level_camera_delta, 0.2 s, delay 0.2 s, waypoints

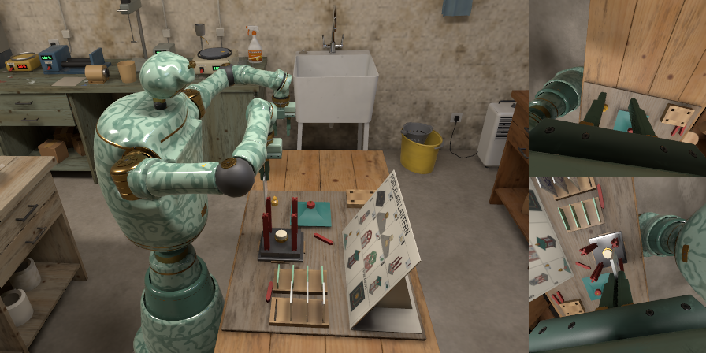R -30 715 1144, 0 100 -1, -100 1 8, 3. L 35 772 1561, 0 100 1, 100 0 -9, 40. Base. Camera 1839, -2 53 85, 100 4 0

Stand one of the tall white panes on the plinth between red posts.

R501517505501500500497 L500500499 B500500500
